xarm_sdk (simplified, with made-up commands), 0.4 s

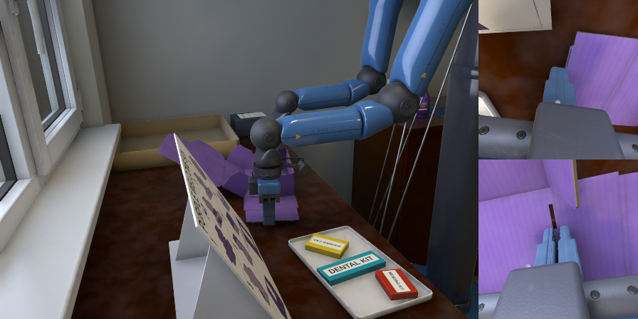R 504 -102 19, 37 -2 -93, -5 -100 0, 7. L 522 280 19, 0 -6 -100, -4 -100 6, 0. Base. Camera 596 1160 503, -1 -94 -34, -100 3 -5
right.set_servo_cartesian([503.5, -102.3, 19.1, 179.9, -21.7, -3.1])
right.set_gripper_position(63)
left.set_servo_cartesian([521.6, 279.6, 18.8, 176.5, -0.1, -2.3])
left.set_gripper_position(0)
base.move(0.0, 0.0, 0.0)

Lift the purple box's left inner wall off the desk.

right.set_servo_cartesian([502.8, -101.9, 10.9, 179.9, -21.8, -3.1])
right.set_gripper_position(66)
left.set_servo_cartesian([521.8, 268.5, 41.6, 159.2, -0.2, -2.6])
base.move(-0.1, -0.2, 0.0)
